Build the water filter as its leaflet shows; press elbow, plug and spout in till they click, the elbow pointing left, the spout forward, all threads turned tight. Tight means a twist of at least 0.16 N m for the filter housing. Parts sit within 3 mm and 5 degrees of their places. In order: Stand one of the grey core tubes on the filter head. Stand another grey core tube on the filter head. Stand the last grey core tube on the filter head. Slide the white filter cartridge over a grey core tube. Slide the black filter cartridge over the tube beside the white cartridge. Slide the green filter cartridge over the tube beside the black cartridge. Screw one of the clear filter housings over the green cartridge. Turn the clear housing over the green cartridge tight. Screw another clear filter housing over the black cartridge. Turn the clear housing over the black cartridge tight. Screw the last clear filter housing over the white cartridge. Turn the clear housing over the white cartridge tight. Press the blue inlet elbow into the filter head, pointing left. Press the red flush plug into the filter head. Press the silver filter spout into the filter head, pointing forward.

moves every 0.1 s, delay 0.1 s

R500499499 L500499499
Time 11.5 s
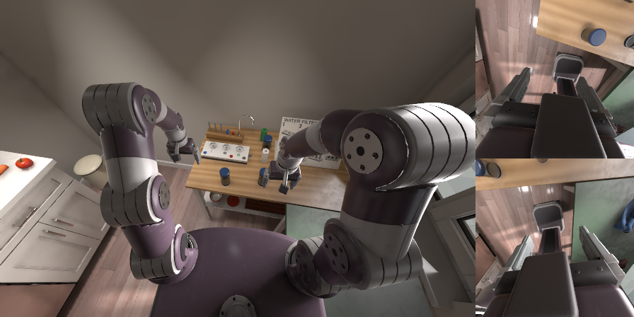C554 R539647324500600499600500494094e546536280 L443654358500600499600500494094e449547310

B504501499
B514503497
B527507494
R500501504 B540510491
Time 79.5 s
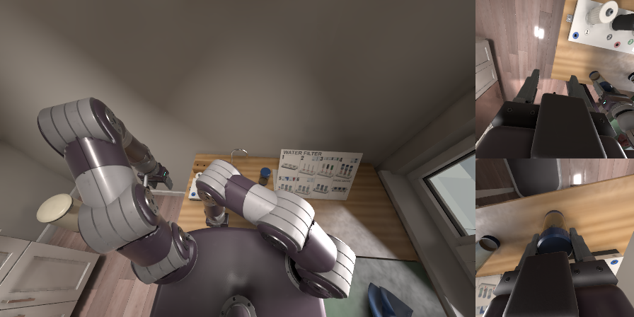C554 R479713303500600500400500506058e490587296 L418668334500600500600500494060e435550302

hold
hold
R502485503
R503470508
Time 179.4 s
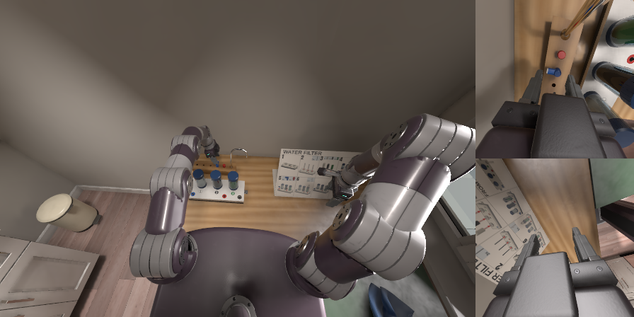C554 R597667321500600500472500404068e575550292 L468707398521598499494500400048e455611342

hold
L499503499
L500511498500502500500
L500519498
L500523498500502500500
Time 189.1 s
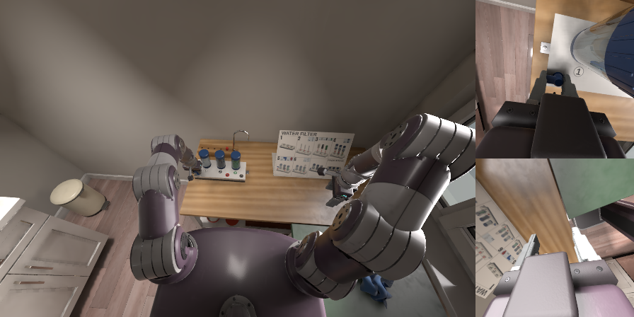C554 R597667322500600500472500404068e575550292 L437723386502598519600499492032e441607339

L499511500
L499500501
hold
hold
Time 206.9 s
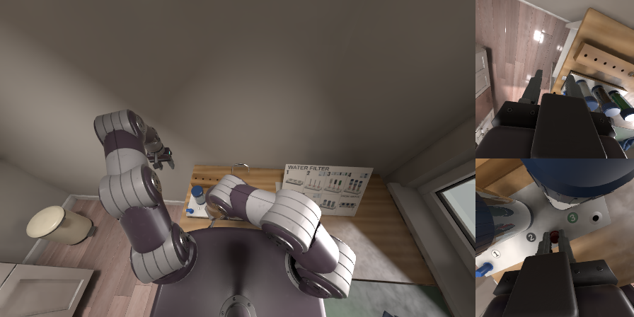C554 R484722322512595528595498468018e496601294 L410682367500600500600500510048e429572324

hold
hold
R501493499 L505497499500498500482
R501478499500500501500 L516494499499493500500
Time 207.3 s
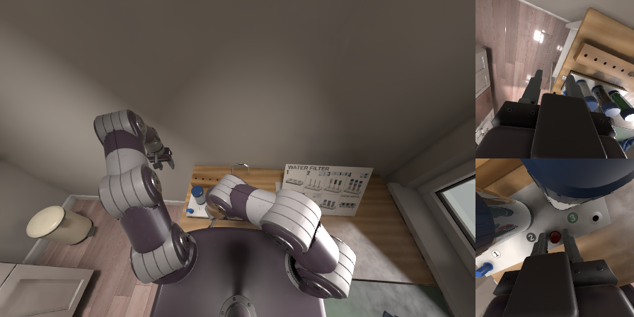C554 R484721322512595527595497468034e496600294 L410682367500600500599500510048e429572324

R501463499499500503500 L527490499498488500500
R501453498495500504500 L535487499498484500500
R503449498491500503500 L540486499498482499500
R509451498489500503500 L541486500498481499500
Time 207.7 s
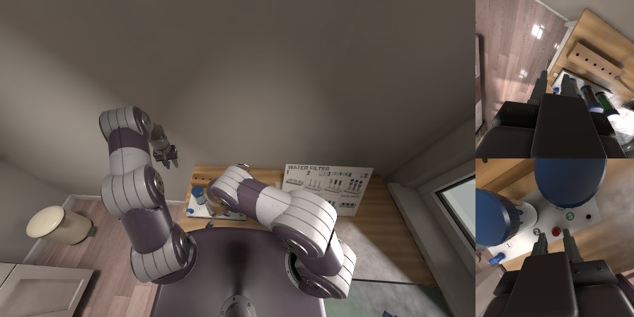C554 R484705322507597523595501469034e499581295 L421678367500600497596500529030e437568324

R520459498489500503500 L540487500497481498500
R534469499489500503500 L540487500497481498500
R546477502490500502500 L541487500498481498500
R553481505491500502500 L542487500498481497500
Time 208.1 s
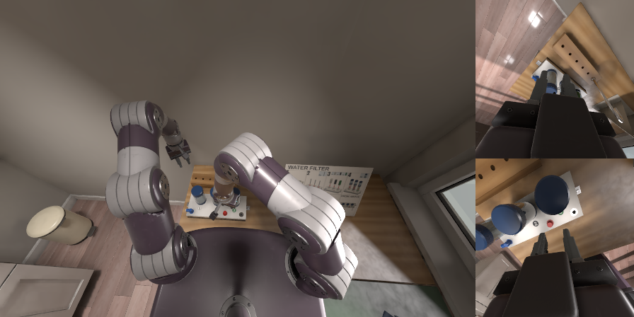C554 R491690322503599510595500469034e506567301 L436673368503600494586501552030e444565324

R555483507493501501500 L542487500498482497500
R556484508 L542487500498482497500
R556485509499500500500 L542488500499481497500
R557486509 L542488500499481497500
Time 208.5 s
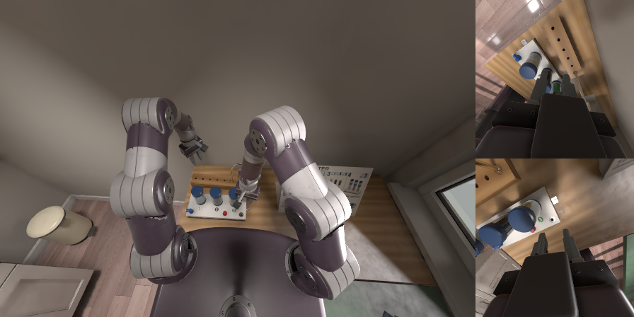C554 R513683325500600500595500468034e522558309 L453668368507599493569501573030e451562322

R558486507500500499500 L542489500499481497500
R558487504 L542489501499481496500
R558488501 L542490501499481496500
R558488498 L542491502499481496500
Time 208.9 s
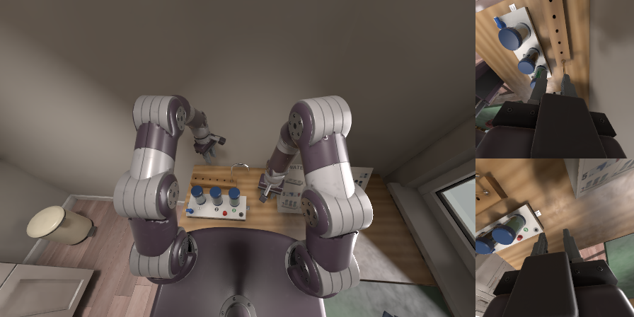C554 R539677328499600500595501469034e544552309 L472663368513599494542500591030e461559320

R558488494 L542494502499482496500
R558488491 L540497501500482496500
R558488490 L535501501500484497500
R558488489 L525506501500487497500
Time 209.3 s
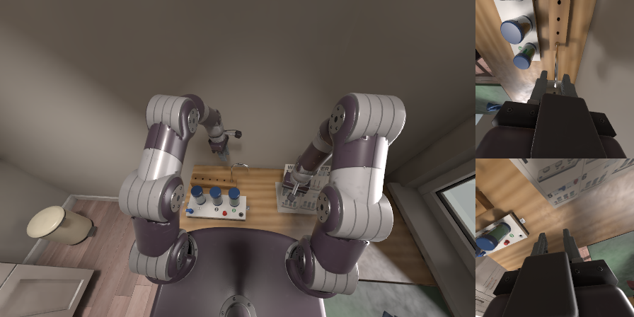C554 R560673327499600500595501469034e557549305 L487662369518598496520500598030e466559320

R557489489500500498500 L515509501500491498500
R557489490 L507510500
R553490492 L502508500501499499500
R544492495 L499506500
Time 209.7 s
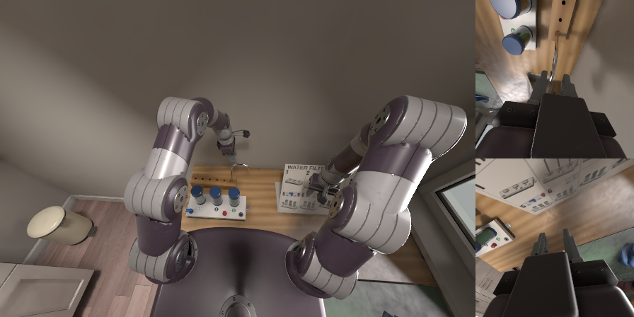C554 R587668323499600501595501469034e574547297 L495666370520598499506500600030e470562321

R530494497 L498503499
R514497498
R504498499
hold
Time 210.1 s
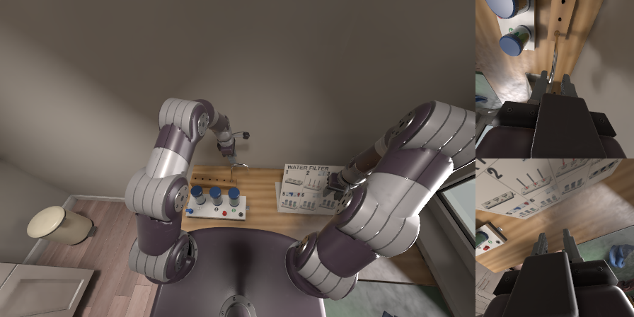C554 R597666322499600500595501469034e577547295 L495667370521598499506500600030e469562322

hold
hold
hold
R498500499
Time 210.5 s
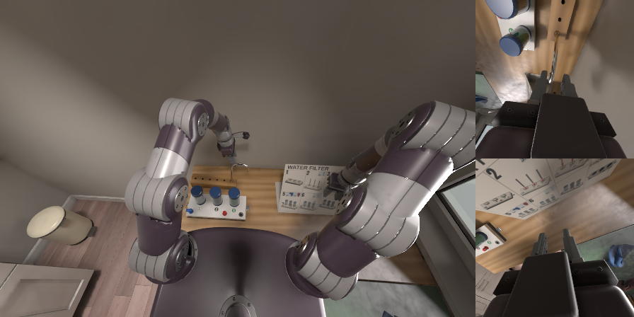C554 R597666322500600500595500469034e577547295 L495667370521598499506500600030e470562321

R497499499
R497499499
hold
hold
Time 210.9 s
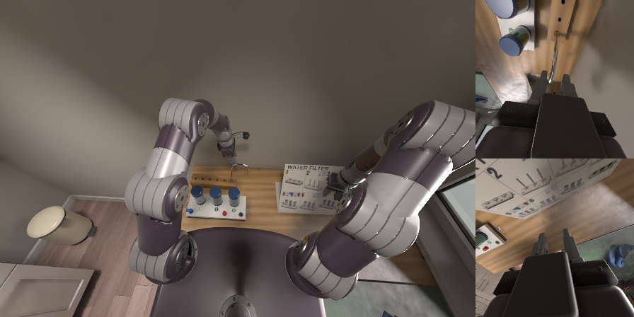C554 R597666322500600500595500469034e577547295 L495667370521598499506500600030e470562321

L501510498499500501500
L501521497499501502500
L500528497
L499530498
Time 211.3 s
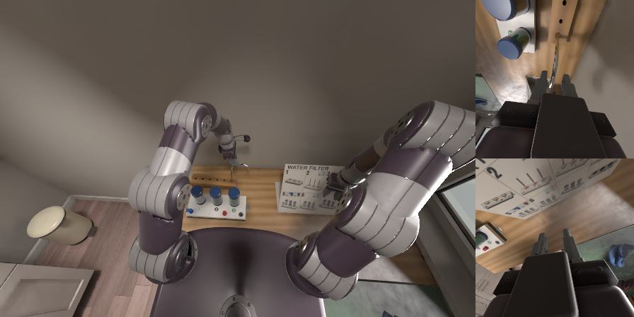C554 R597666322500600500595500469034e577547296 L495675369519598498507501600030e471567324

L499531499
L499529499
L498523499
L498516498
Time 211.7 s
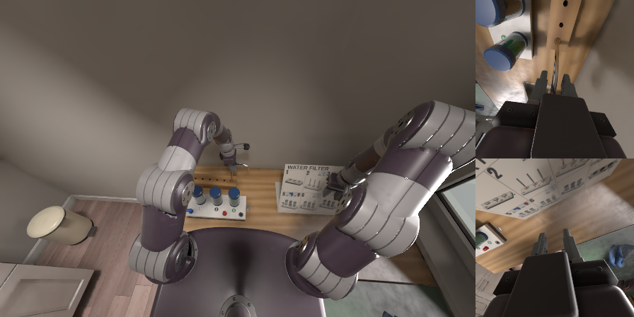C554 R597666322500600500595500469034e577547295 L495686369519598498507501600030e472574328

L499508499
hold
hold
L499499499500500500470
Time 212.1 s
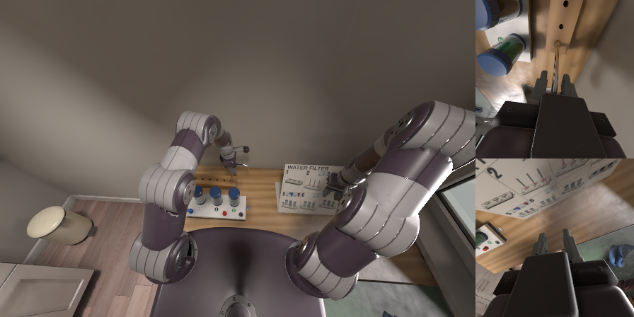C554 R597666322500600500595500469034e577547295 L495689369519598498507501600030e472577329

hold
hold
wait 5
L498500499
hold
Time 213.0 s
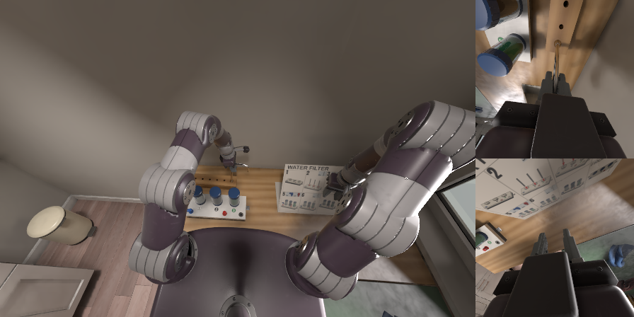C554 R597666322500600500595500469034e577547295 L495689369519598498507501600013e472577329

hold
hold
L499486499
L499472498
L499463498501500500500
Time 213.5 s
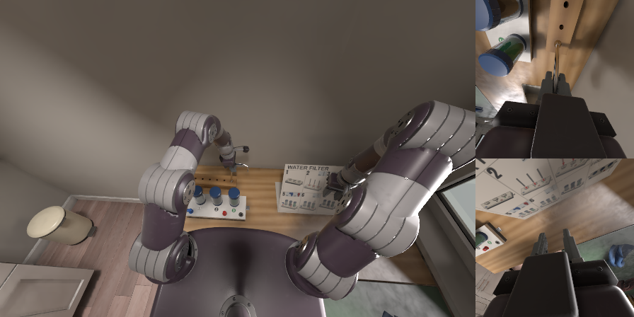C554 R597666322500600500595500469034e577547295 L495686369519598498507501600013e472573327

L499463497501502500500
L501467493500512500500
L503474487499524500500
L506481480499531500500
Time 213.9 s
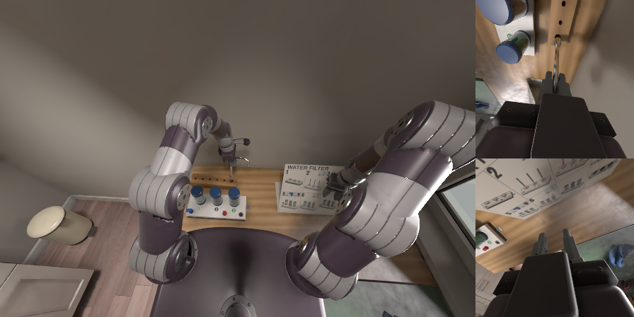C554 R597666322500600500595500469034e577547296 L495672367518598497518500598013e471564322

L509485475500534500500
L512488473500534500500
L514491473499534500500
L515494474499533500500
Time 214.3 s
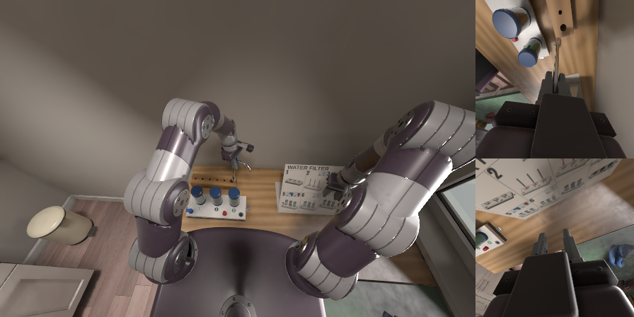C554 R597666322500600500595500469034e577547295 L499667359516598490557499582013e473560318

L516495475499533499500
L516496475499533499500
L516497476499533500500
L515498475499533500500
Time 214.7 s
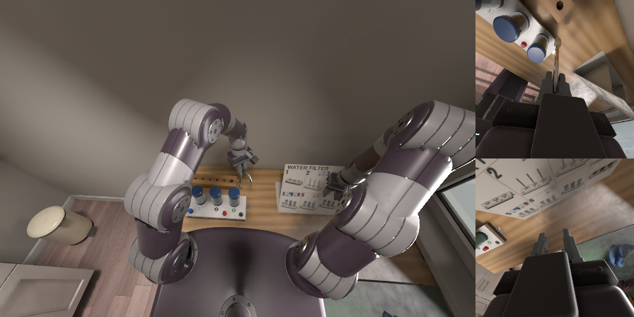C554 R597666322500600500595500469034e577547296 L506665348509598483589500545013e479559314

L514499474499532500500
L511500471499525500500
L507502466499517500500
L497505461500509500500
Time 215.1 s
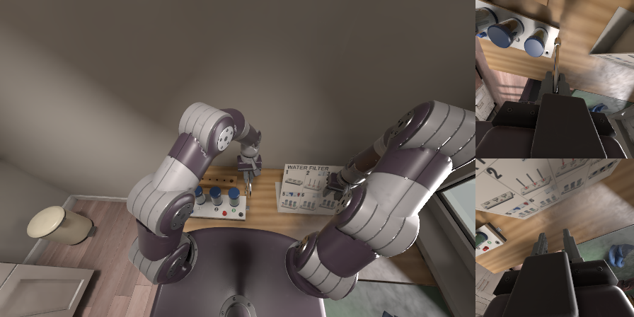C554 R597666322500600500595500469034e577547296 L512665337500598479600500502013e485558309

L487508459
L481511463
L480514470
L485518482
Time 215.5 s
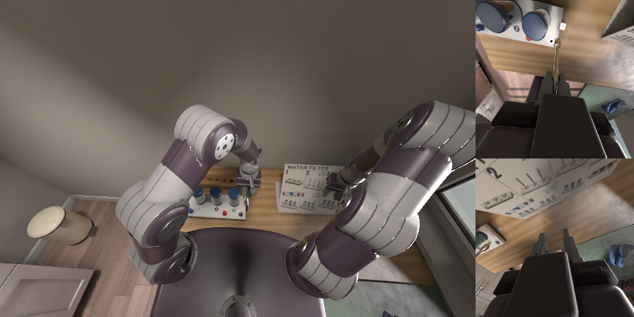C554 R597666323500600500595500469034e577547296 L507669320498598480600500494013e484554302

L491519491
L496515497
L498510498
L499506499
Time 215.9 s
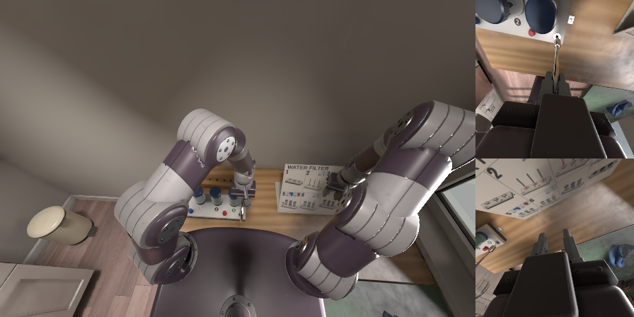C554 R597666323500600500595500469034e577547296 L504676317498598479600501494013e486557304

L499503499500500499500
L499501499
hold
hold
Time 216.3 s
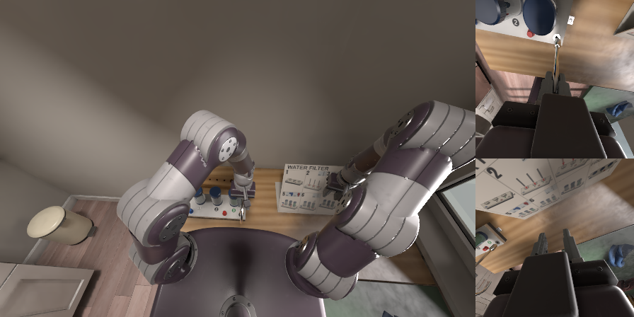C554 R597666323500600500595500469034e577547296 L504678317499598479600500494013e486559305

hold
L498500499
L497502499
L496504499
L496504499501499500500
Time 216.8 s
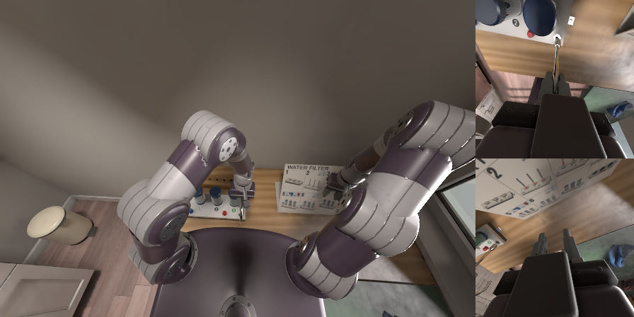C554 R597666323500600500595500469034e577547296 L504679317499598479600500494013e486559305

L497505499
L499505499
L499505499
L499504499
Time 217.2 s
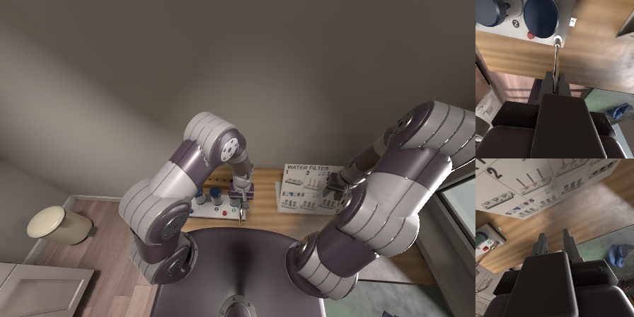C554 R597666323500600500595500469034e577547296 L503682317499598480600500495013e487561306

L499505499
L499505499
L499505499
L499505499
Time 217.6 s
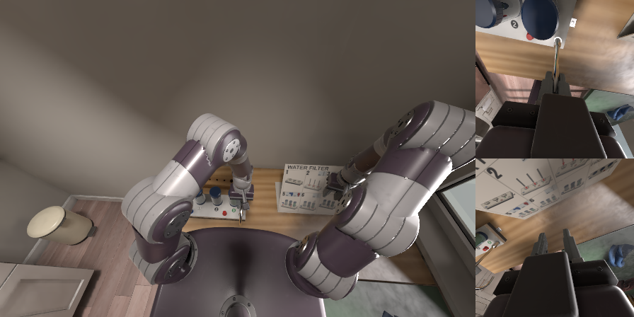C554 R597666323500600500595500469034e577547296 L503684317499598480600500495013e488563308

L499505499
L499506499
L498508499
R499499500 L498510499
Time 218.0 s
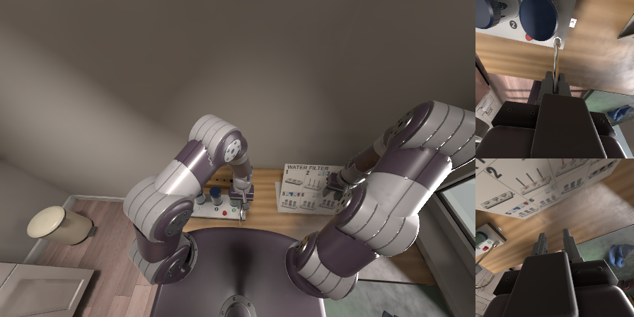C554 R597666323500600500595500469034e577547296 L504685317499598480600500495013e488564309

L498511499500500500500
L498510499
L498510499
hold
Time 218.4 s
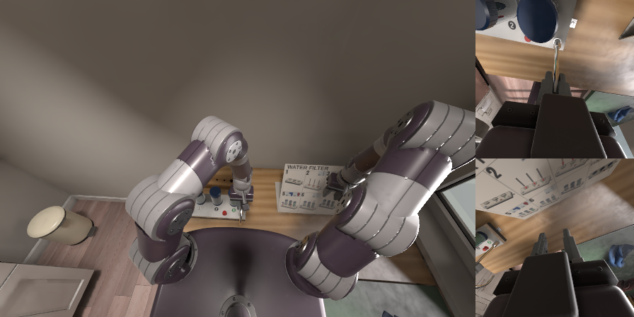C554 R597666323500600500595500469034e577547296 L503688317499598480600500495014e488566310

L499505500
L499499500
hold
hold
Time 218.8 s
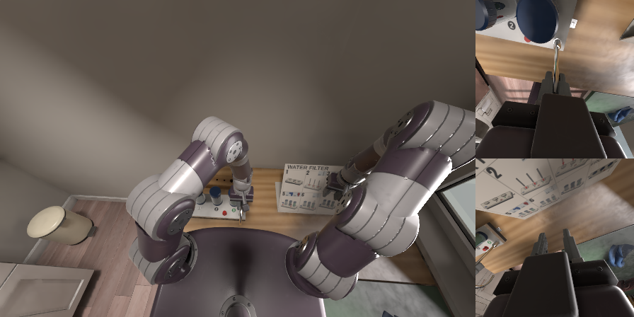C554 R597666323500600500595500469034e577547296 L503688317499598480600500495013e489566309

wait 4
L498498500
hold
hold
L499499499
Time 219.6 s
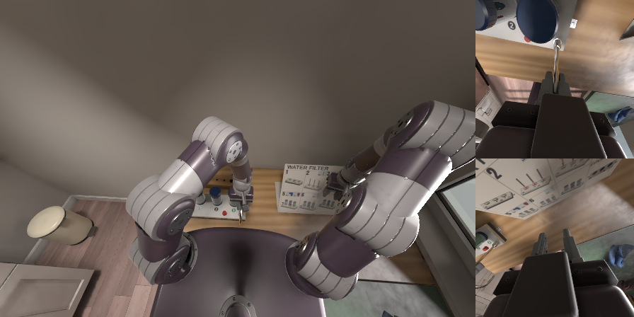C554 R597666323500600500595500469034e576547296 L503688317499598480600500495013e488566309

hold
hold
hold
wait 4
L499499499500500500517
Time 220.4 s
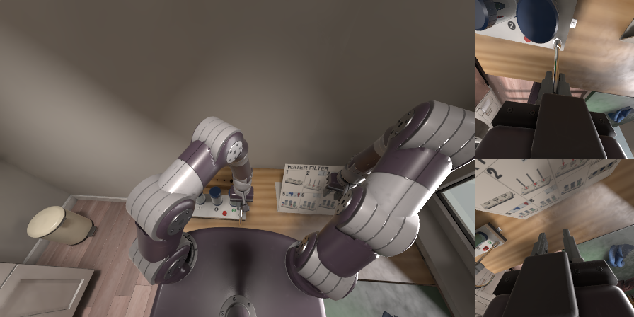C554 R597666323500600500595500469034e577547296 L503688317499598480600500495013e489566309

hold
hold
hold
L499496499
L499484499
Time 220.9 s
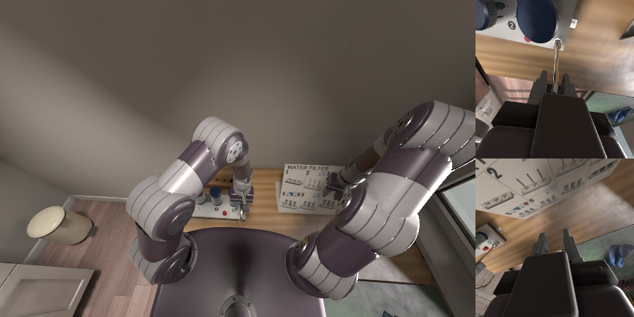C554 R597666323500600500595500469034e577547296 L503688316499598480600500495030e489566309

L498470500
L498463500
L497463499
L493466500
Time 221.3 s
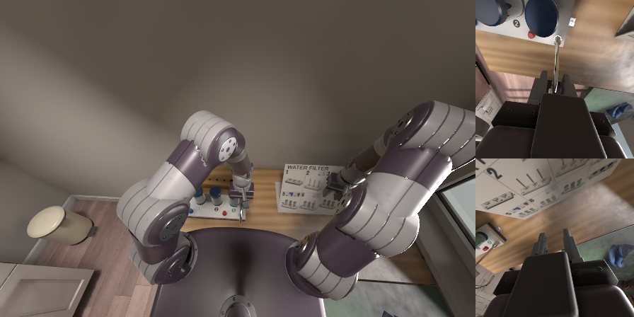C554 R597666323500600500595500469034e577547296 L503676317499598480600500495030e484555303

L487470502501500500500
L474479504
L463486506502500500500
L452492508503500500500
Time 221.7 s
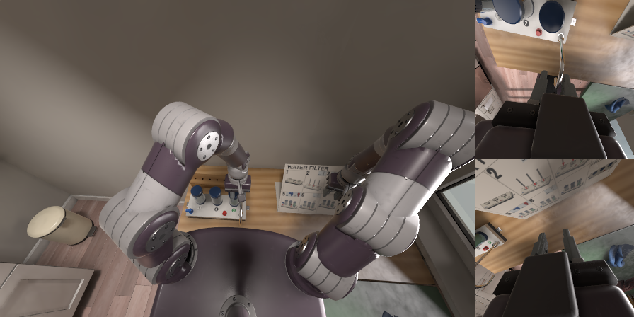C554 R597666323500600500595500469034e577547296 L498665318500598482600499495030e477549299

L446495509504500500500
L444498510504500501500
L443499510503500502500
L444501510503501502500
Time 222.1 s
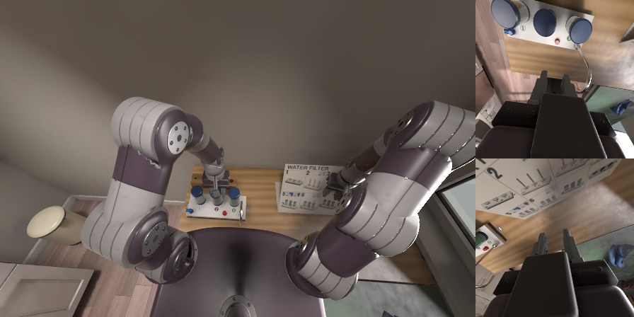C554 R597666323500600500595500469034e577547296 L475663323501599487600498495030e463545297

L444502510504501501500
L443503510504500501500
L443503510504500502500
L443503510504500502500
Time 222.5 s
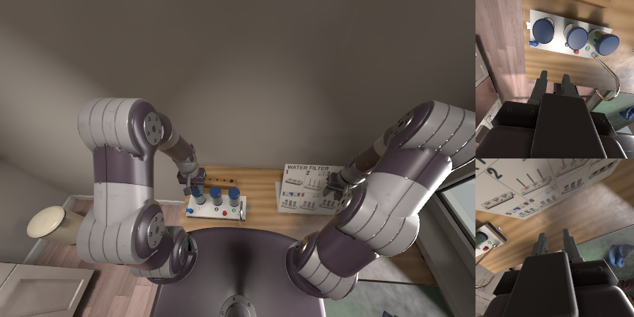C554 R597666323500600500595500469034e577547296 L454664327502600491600498495030e454546298

L443504510504500502500
L444505510504500502500
L447504509504500502500
L456503507503500502500
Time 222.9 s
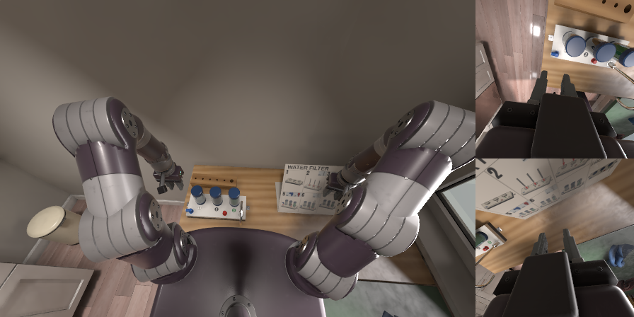C554 R597666323500600500595500469034e577547296 L431666332502600496600498495030e442548300

L468503505502500502500
L482502502
L493500500501500501500
hold
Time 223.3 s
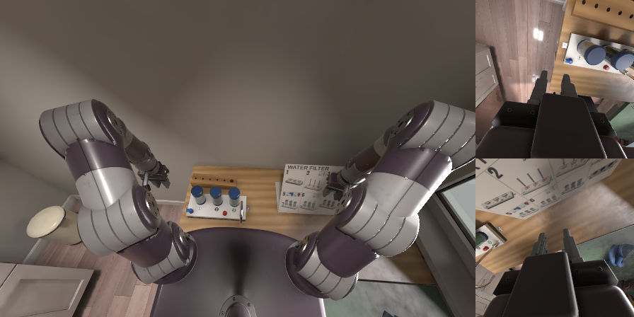C554 R597666323500600500595500469034e578547296 L418667334501600499600499495030e435550301

hold
hold
hold
L501500499
